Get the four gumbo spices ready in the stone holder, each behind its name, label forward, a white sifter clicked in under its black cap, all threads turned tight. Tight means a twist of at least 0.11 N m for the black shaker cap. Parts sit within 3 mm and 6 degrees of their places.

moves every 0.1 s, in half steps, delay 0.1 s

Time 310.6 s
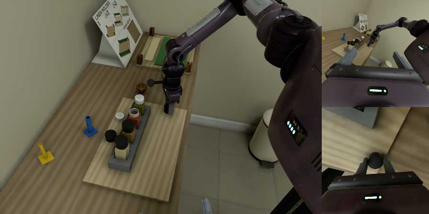C544 R522695449500600500477500597044e574572457 L514608300501516599590456506110e585611210

R502492499500498500500
R497466499500486500500
R494438496500470500500
R486422493500452500500
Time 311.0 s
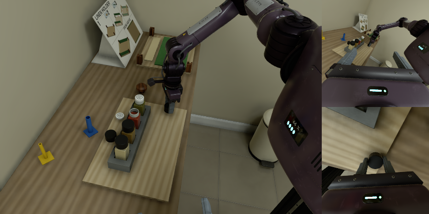C544 R522692449500600500472500596043e576571457 L513608300501516599590456506110e585611210

R476416489500438500500
R464418483502434499500
R454424479501434497500
R444432476499432498500
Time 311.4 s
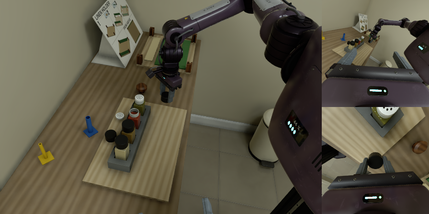C544 R517675447499600500435499576043e581570458 L514608300501516599590456506110e585610210

R436442473500432500500
R430458469500434500500
R427474467500438500500
R434490470500452500500
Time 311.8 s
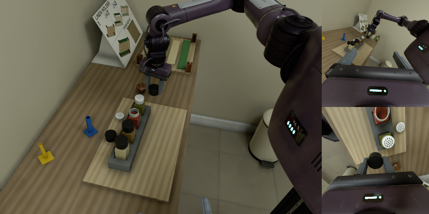C544 R503663442500600500406500534043e571570457 L514608300501516599590456506110e585611210

R448500475501468502500
R472502486501484502500
R493502494
hold
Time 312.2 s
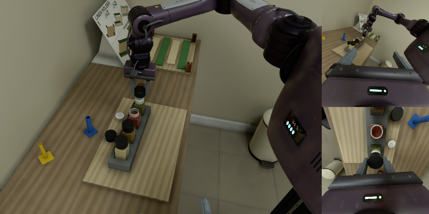C544 R491662437500600500400500508043e559571454 L513608300501516599590456506110e586611210

hold
R502498499
hold
hold
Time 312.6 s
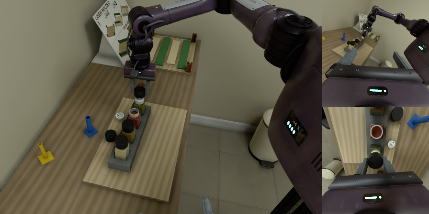C544 R491662437499600500400499508043e559571454 L514608300501516599590456506110e586610210

hold
R504510498500494500500
R504520498500488500500
R502524499500486500500
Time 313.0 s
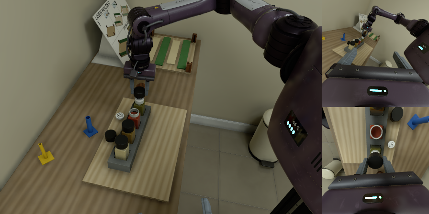C544 R491663437500600500400500507043e559571454 L514608300501516599590456506110e586611210

R501522497500488500500
R501520497
R502516499501506502500
R504508498501546502500
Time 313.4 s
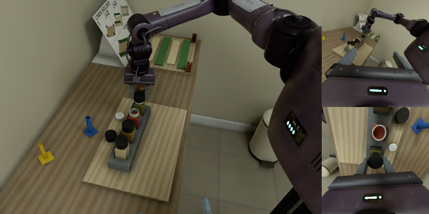C544 R490669437500600500400500499043e557572453 L514608300501516599590456506110e586611210

R504502498500590500500
R504502498500610500500
R504502498500614500500
R504502498500614500500
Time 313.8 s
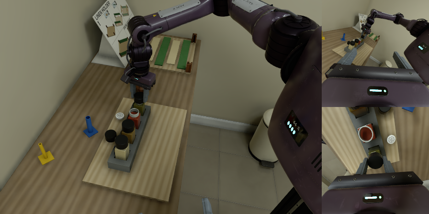C544 R490670437499600500415499552043e557572453 L514608300501516599590456506110e586610210

R504502498498614501500
R504502498498614501500
R504502498500614500500
R503502497500614500500
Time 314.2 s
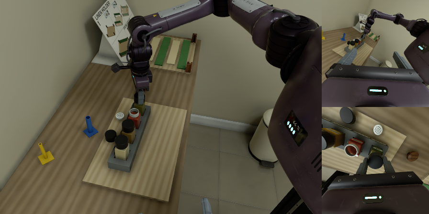C544 R490670437499600500484500599043e557573453 L514608300501516599590456506110e586611210

R503502497500614500500
R504502498498614501500e491498500
R504502498498614501500
R503502497498614501500
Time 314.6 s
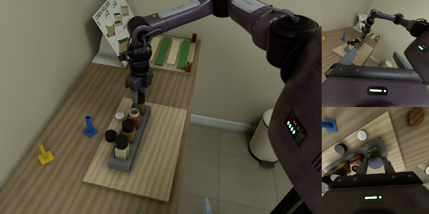C544 R490670437500600501564500576043e557573453 L514608300501516599590456506110e586610210

R503502497500614500500
R503502497498614501500
R503502497498614501500
R503502497498614501500
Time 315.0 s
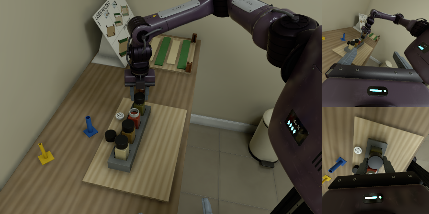C544 R491670437500600501600500501043e557573453 L514608300501516599590456506110e586610210

R501502497498614501500
R501502497498614501500
R501502497498614501500
R501502497498614501500
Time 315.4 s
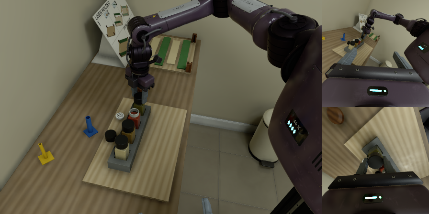C544 R491670437500600500566500424043e557574453 L514608300501516599590456506110e586610210

R501502497498614501500
R501502497500614500500e493496499 Le496500500
R501502497500614500500
R501502497500614500500
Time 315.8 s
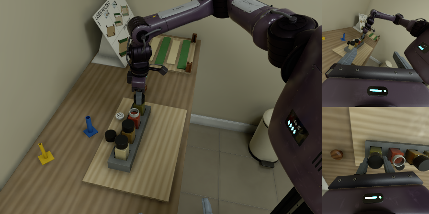C544 R491670437500600500486500401043e557573453 L514608300501516599590456506110e586610210

R502502499499606503500
R502502499499566503500
R502502499500524500500
hold
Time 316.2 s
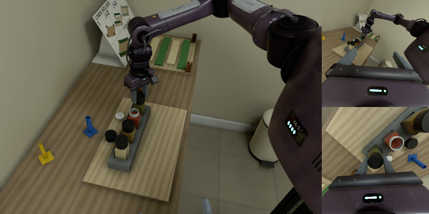C544 R491671437500600500425500434043e557573453 L514608300501516599590456506110e586610210

hold
R502502499500500500510
hold
hold
hold
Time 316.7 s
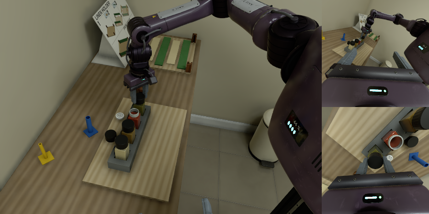C544 R490671437500600500423500436047e557574453 L514608300501516599590456506110e586610210

hold
hold
R504496498500492500500
R504494498500452500500
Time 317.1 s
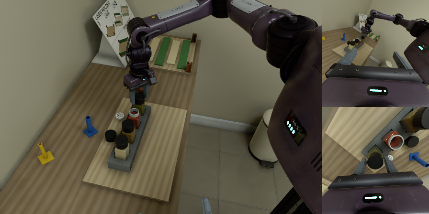C544 R490671437500600500424500435053e557574453 L514608300501516599590456506110e586610210

R501494497501410502500
R502496499500392500500
R502498499500390500500
R502498499500390500500
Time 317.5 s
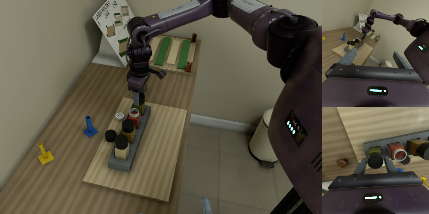C544 R490671437500600500480500402053e557574453 L514608300501516599590456506110e586610210

R504498498500388500500
R504498498500388500500
R502498499500388500500
R502498499501390502500
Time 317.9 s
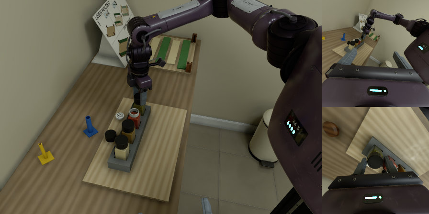C544 R491671437500600500560500420053e557574453 L514608300501516599590456506110e586610210

R503498497501390502500
R504498498502388499500e491496500
R502498499502388499500
R499496498500388500500
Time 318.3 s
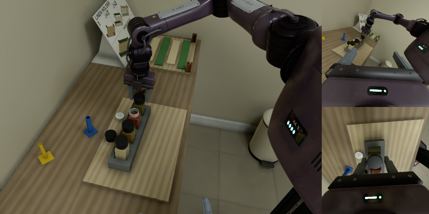C544 R491671437500600500600500492053e557573453 L514608300501516599590456506110e586610210

R504500498500388500500
R504498498500390500500
R502498499500390500500
R502498499500388500500
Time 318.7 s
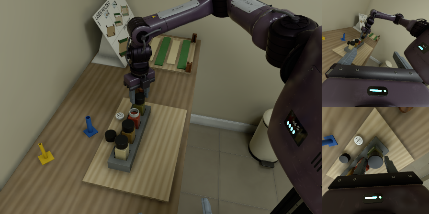C544 R490671437500600500572500569053e557573453 L514608300501516599590456506110e586610210

R502498499500388500500
R504498498500388500500
R504498498500398500500
R502498499500436500500
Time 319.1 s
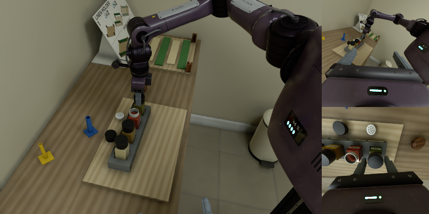C544 R491671437500600500496500600053e557573453 L514608300501516599590456506110e586610210

hold
R501498497500496500500
hold
hold
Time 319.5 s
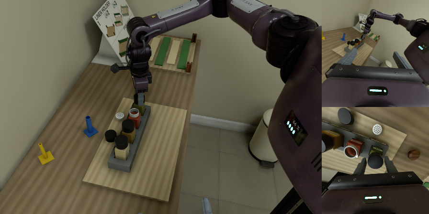C544 R490671437500600500477500597053e557573453 L514608300501516599590456506110e586610210

R504498498501502502496
hold
R502498499500500500496
R502498499
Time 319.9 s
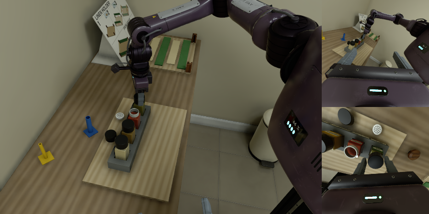C544 R491671437500600501478499597053e557573453 L514608300501516599590456506110e586610210

hold
R502498499500500500496
hold
R504498498500500500496
hold
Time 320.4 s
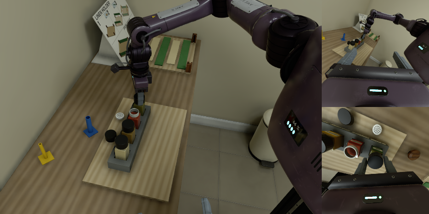C544 R490671437500600500478500597049e557573453 L514608300501516599590456506110e586610210

R504498498500500500496
hold
R502498499500500500496
hold
hold
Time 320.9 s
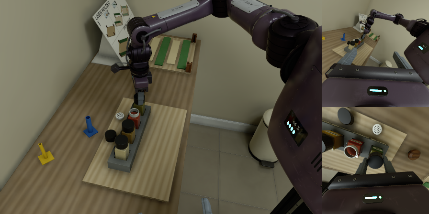C544 R491671437500600500478500597044e557573453 L514608300501516599590456506110e586610210

R501498497501500502496
hold
R502498499500500500496
hold
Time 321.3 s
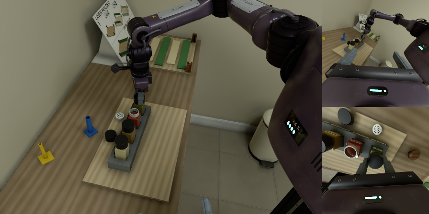C544 R490671437500600500478500597044e557573453 L514608300501516599590456506110e586610210

R504498498500500500505
hold
R504498498500508500500
R502498499500548500500
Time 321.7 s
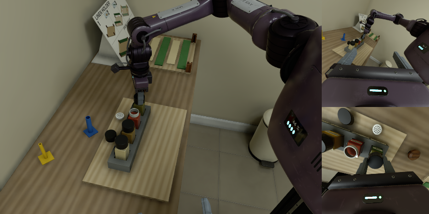C544 R490671437500600500478500598043e557573453 L514608300501516599590456506110e586610210

R502498499500590500500
R502500499500610500500
R501500497501614502500
R502500499501614502500
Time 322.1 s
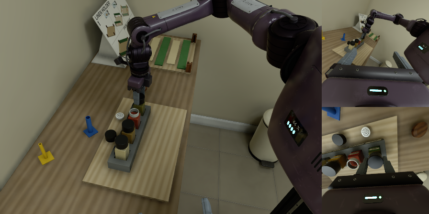C544 R490671437500600500544500590043e557574453 L514608300501516599590456506110e586610210

R502500499500614500500
R502500499500614500500
R502500499500614500500
R502500499500614500500
